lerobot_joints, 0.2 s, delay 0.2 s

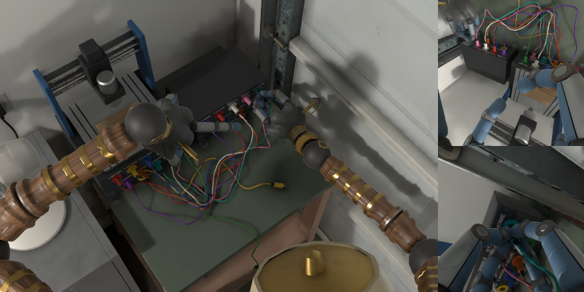R joints 38 45 -80 76 -12 -12 -102, 967 -70 920, 89 42 -17, -30 25 -92, 8, tips 0 -9 177, 14 -2 175, 2 18 177, -12 0 175. L joints 54 86 -72 121 74 -87 60, 700 188 1190, 46 -16 -87, -88 4 -47, 32, tips 0 26 163, 146 0 157, 0 -26 163, -145 0 159. Torso joints 354. Base. Camera 4 114 2301, 50 -2 -87, -9 -100 -3
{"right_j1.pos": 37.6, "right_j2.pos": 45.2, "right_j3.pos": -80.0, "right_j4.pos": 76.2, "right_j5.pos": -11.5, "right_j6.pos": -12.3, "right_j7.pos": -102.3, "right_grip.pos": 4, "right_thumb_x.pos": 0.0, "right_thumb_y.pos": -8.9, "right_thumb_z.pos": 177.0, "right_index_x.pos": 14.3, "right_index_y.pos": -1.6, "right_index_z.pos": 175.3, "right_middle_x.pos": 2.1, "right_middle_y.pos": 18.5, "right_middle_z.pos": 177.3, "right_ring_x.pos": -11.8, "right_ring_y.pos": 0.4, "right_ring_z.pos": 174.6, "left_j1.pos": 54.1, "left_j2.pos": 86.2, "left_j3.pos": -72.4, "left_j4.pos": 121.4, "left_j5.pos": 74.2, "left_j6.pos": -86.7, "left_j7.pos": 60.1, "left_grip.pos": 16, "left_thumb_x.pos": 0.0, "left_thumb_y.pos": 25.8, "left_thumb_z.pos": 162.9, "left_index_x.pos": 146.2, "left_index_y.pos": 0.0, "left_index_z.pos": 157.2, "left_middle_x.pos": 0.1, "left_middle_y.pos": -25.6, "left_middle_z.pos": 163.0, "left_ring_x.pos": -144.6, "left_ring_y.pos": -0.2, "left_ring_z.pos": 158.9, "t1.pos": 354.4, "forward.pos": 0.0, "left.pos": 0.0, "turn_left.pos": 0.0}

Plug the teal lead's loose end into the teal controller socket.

{"right_j1.pos": 35.8, "right_j2.pos": 45.8, "right_j3.pos": -78.6, "right_j4.pos": 73.6, "right_j5.pos": -11.7, "right_j6.pos": -11.1, "right_j7.pos": -101.7, "right_grip.pos": 0, "right_thumb_x.pos": 0.0, "right_thumb_y.pos": 10.0, "right_thumb_z.pos": 164.0, "right_index_x.pos": -10.2, "right_index_y.pos": 0.3, "right_index_z.pos": 158.6, "right_middle_x.pos": -0.4, "right_middle_y.pos": -10.5, "right_middle_z.pos": 158.3, "right_ring_x.pos": 10.2, "right_ring_y.pos": -0.4, "right_ring_z.pos": 159.5, "left_j1.pos": 54.2, "left_j2.pos": 86.2, "left_j3.pos": -72.3, "left_j4.pos": 121.5, "left_j5.pos": 74.3, "left_j6.pos": -86.7, "left_j7.pos": 60.2, "left_grip.pos": 16, "left_thumb_x.pos": 0.0, "left_thumb_y.pos": 26.7, "left_thumb_z.pos": 162.5, "left_index_x.pos": 146.1, "left_index_y.pos": 0.0, "left_index_z.pos": 157.3, "left_middle_x.pos": 0.1, "left_middle_y.pos": -25.8, "left_middle_z.pos": 162.9, "left_ring_x.pos": -146.5, "left_ring_y.pos": -0.2, "left_ring_z.pos": 157.7, "t1.pos": 354.4, "forward.pos": 0.1, "left.pos": 0.1, "turn_left.pos": -0.1}
